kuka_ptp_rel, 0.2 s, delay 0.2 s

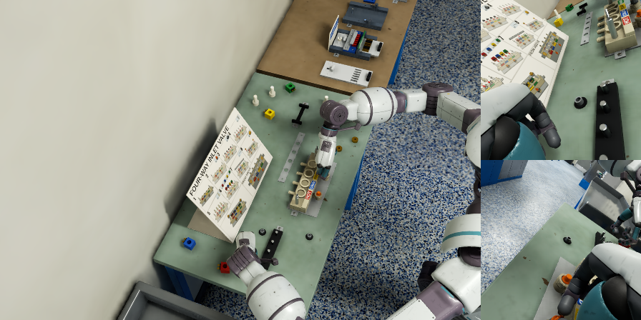R joints 58 48 -42 109 89 -76 -48, 595 -152 53, 1 4 -100, -1 100 4, 0, tips 25 43 133, 27 69 135, 9 56 79. L joints 78 57 -67 92 94 -54 -35, 735 277 38, 0 -2 -100, -51 86 -2, 12, tips 24 -35 133, 26 -81 135, 9 -54 93. Torso joints 503. Base. Camera 334 975 1772, 28 -50 -82, -91 -40 -7

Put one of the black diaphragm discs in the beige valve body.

R: PTP_REL {A1 0.02, A2 -0.03, A3 -0.01, A4 -0.05, A5 -0.01, A6 -0.02, A7 -0.01}
R: GRIP(0.5)
L: PTP_REL {A1 0.00, A2 -0.03, A3 0.00, A4 -0.06, A5 0.02, A6 -0.01, A7 -0.04}
L: GRIP(12.9)
